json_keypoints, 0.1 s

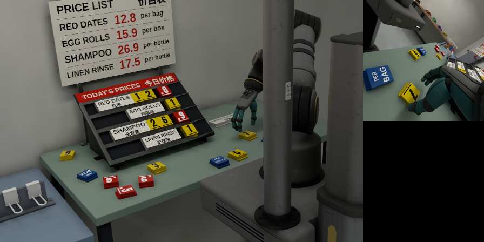R 437 -176 43, 2 0 -100, -16 99 0, 54, tips 13 5 105, 18 73 105, 3 72 105. Base. Camera -639 706 574, 81 -48 -34, -53 -84 -7
{"arm": {"points": [435.0, -175.7, 163.4, 442.8, -212.3, 43.5, 430.9, -138.9, 43.3], "thumb": [12.7, 5.4, 104.7], "index": [17.8, 72.5, 105.1], "middle": [3.4, 72.3, 105.1]}, "base": [0.0, 0.0, 0.000]}

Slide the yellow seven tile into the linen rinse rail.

{"arm": {"points": [432.7, -178.8, 151.2, 439.3, -215.7, 31.4, 427.0, -142.6, 31.1], "thumb": [12.7, 5.5, 104.8], "index": [17.8, 72.1, 105.0], "middle": [3.4, 72.5, 105.1]}}
